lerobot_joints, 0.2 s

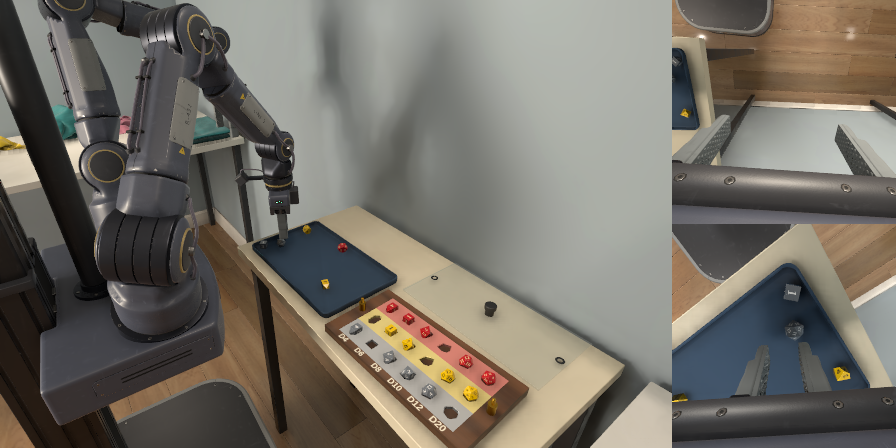R joints -59 55 -31 103 14 41 52, 387 40 840, 0 -1 -100, 45 89 0, 30. L joints -12 2 -20 103 -20 73 -3, 371 331 1038, 0 0 -100, 0 100 0, 110. Torso joints 486. Base. Camera 32 -793 1363, 46 74 -49, 84 -53 -2
{"right_j1.pos": -59.2, "right_j2.pos": 54.7, "right_j3.pos": -31.4, "right_j4.pos": 102.8, "right_j5.pos": 13.9, "right_j6.pos": 40.5, "right_j7.pos": 51.9, "right_grip.pos": 27, "left_j1.pos": -11.9, "left_j2.pos": 2.1, "left_j3.pos": -20.3, "left_j4.pos": 103.3, "left_j5.pos": -20.1, "left_j6.pos": 72.8, "left_j7.pos": -2.7, "left_grip.pos": 100, "t1.pos": 485.6, "forward.pos": 0.0, "left.pos": 0.0, "turn_left.pos": 0.0}

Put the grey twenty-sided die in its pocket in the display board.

{"right_j1.pos": -59.7, "right_j2.pos": 56.6, "right_j3.pos": -30.1, "right_j4.pos": 101.4, "right_j5.pos": 14.5, "right_j6.pos": 40.0, "right_j7.pos": 52.4, "right_grip.pos": 27, "left_j1.pos": -11.9, "left_j2.pos": 2.1, "left_j3.pos": -20.3, "left_j4.pos": 103.3, "left_j5.pos": -20.1, "left_j6.pos": 72.8, "left_j7.pos": -2.6, "left_grip.pos": 100, "t1.pos": 485.6, "forward.pos": 0.0, "left.pos": 0.1, "turn_left.pos": 0.0}
